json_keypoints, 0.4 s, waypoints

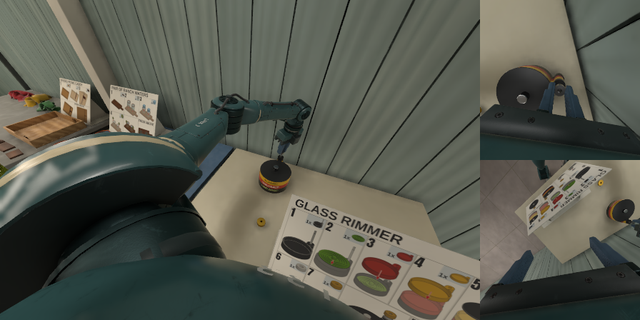R 478 -61 1342, 0 0 -100, 0 100 0, 110. L 607 382 969, 1 18 -98, 99 -11 -1, 20. Base. Head 50 41. Camera 84 64 1421, 49 57 -66, 76 -65 0
{"right": {"points": [478.3, -60.9, 1461.7, 478.2, -125.8, 1341.6, 478.3, 4.2, 1341.7]}, "left": {"points": [606.4, 360.9, 1087.4, 627.1, 380.1, 969.1, 587.4, 384.6, 969.6]}, "base": [0.0, 0.0, 0.000], "head": [0.867, 0.721]}

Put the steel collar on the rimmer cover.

{"right": {"points": [478.4, -60.6, 1461.0, 478.3, -125.6, 1341.0, 478.4, 4.4, 1341.1]}, "left": {"points": [606.3, 360.8, 1079.6, 617.3, 381.0, 961.4, 597.4, 383.4, 961.6]}, "base": [-0.1, 0.0, 0.000]}
